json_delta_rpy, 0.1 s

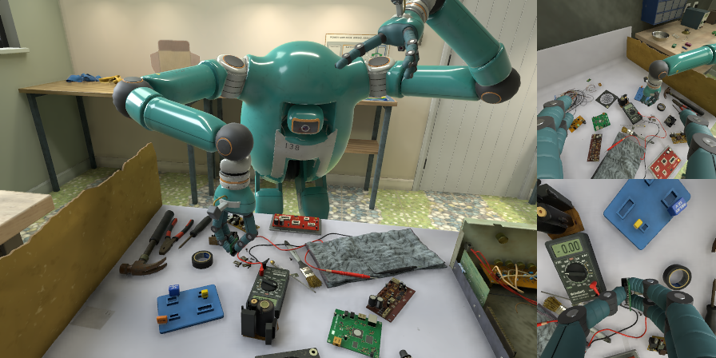R 513 -238 98, -1 -2 -100, -53 -85 2, 0, tips 0 -8 145, 12 9 146, -12 9 146. L 458 44 468, 50 -66 -56, -81 -58 -3, 126, tips 0 75 145, 12 -74 147, -12 -74 147. Base. Camera 1112 -247 525, -90 12 -41, 12 99 2

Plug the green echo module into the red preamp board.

{"right": {"position": {"x": -16.2, "y": 11.1, "z": 1.0}, "rotation": {"roll": 0.2, "pitch": -0.2, "yaw": 7.4}}}
